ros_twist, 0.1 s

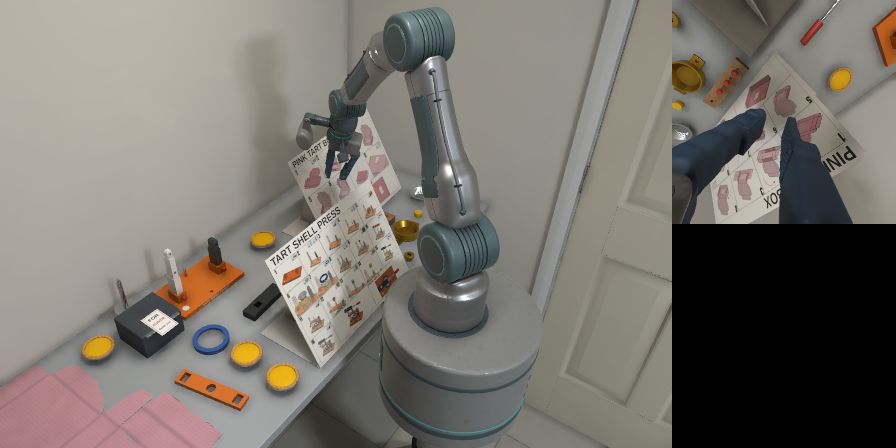R 421 -391 248, 23 -18 -95, 96 18 20, 24. Base. Camera -8 939 1119, 24 -76 -60, -96 -30 0

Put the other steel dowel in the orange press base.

twist: {linear: {x: -0.206, y: -0.178, z: -0.033}, angular: {x: -0.01, y: 0.32, z: -0.65}}
gripper: {position: 0.024}
cmd_vel: {linear: {x: 0.000, y: 0.000}, angular: {z: 0.00}}
